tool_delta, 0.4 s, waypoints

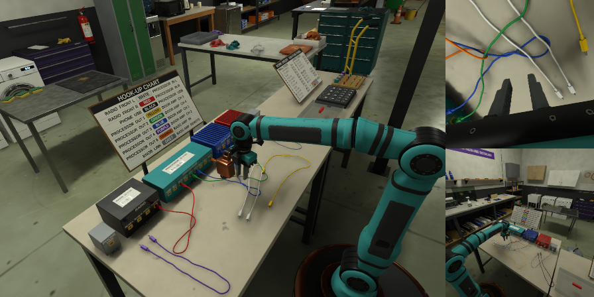R 40 725 853, -5 100 -4, 71 1 -71, 28. Base. Camera 815, -3 57 82, 100 5 0

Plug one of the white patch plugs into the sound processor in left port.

R408575518496496455500 B500500500
